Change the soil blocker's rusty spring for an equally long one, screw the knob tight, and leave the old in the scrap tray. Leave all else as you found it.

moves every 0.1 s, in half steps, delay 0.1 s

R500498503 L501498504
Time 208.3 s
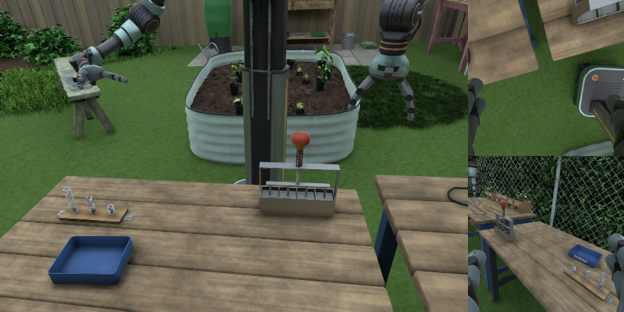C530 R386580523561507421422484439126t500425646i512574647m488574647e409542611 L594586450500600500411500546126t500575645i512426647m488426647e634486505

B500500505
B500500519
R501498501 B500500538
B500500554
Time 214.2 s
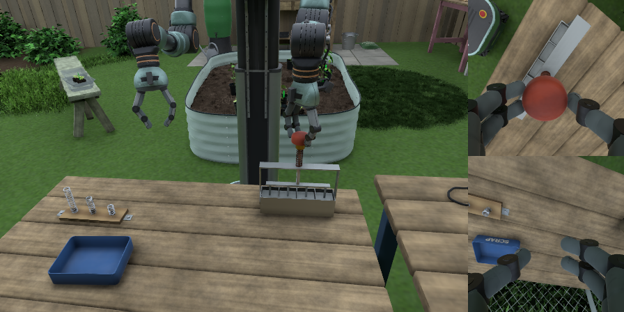C530 R443591457507594467598500519032t500475645i512524646m488524646e455554553 L539596434500600501538501408045t500531645i512469646m488469646e558541511

Lt500496501i500504501m500504501
Lt500488500i500512500m500512500
hold
Lt500496499i500503499m500503499
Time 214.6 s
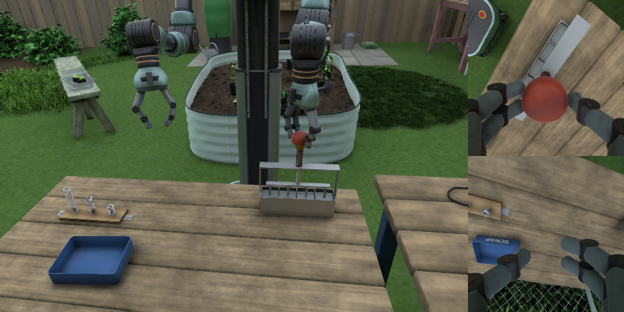C530 R443591457507594467598500519032t500475645i512524646m488524646e455554553 L539596434500600500538500407041t500529646i512472647m488471647e558541512

Lt500486495i500510497m500510497
Lt500474489i500519493m500519493
Lt500468486i500524492m500524492
Lt500470487m500524492
Lt500469486i500525491m500526491
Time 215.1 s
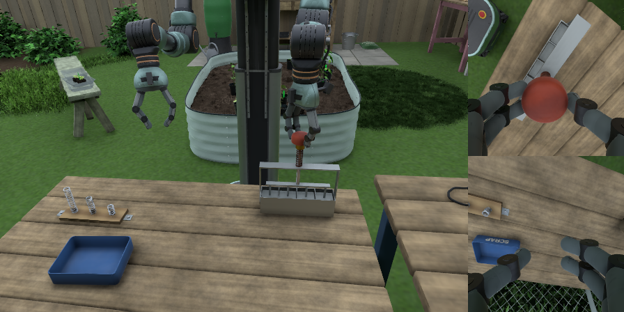C530 R443591457507594467598500519032t500475645i512524646m488524646e455554553 L539596434500600501538500407037t500527645i512473646m488473646e558541512

Lt500469487
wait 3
L500494503
hold
hold
L500498503499488499500
L500502503499472499500
L500504503500450500500
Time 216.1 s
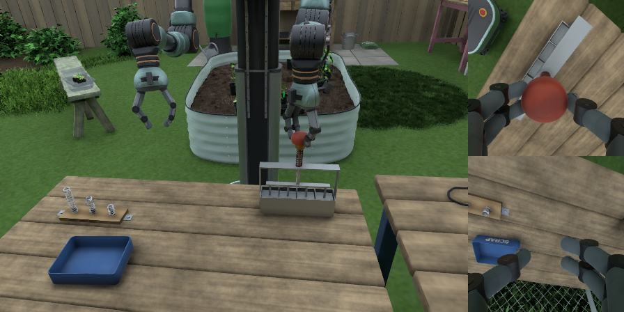C530 R443591457507594467598500519032t500475645i512524646m488524646e455554553 L539596434500600500543500410037t500527645i512473646m488473646e558541512

L500504503500428500500
L500504503500406500500
L500504503500390500500
L500504503500384500500
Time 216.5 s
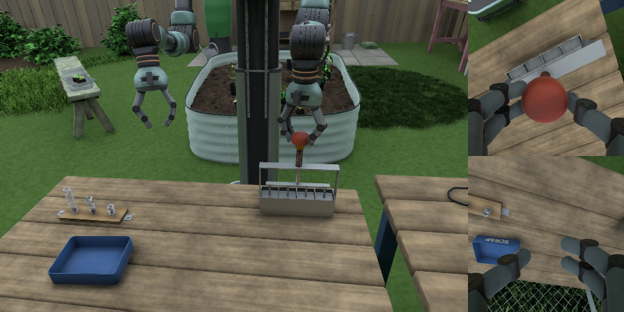C530 R443591457507594467598500519032t500475645i512524646m488524646e455554553 L539596434500600500584500446037t500527645i512473646m488473646e558541511

L500502503500384500500
L500502503500382500500
L501502504500382500500
L501502504500382500500
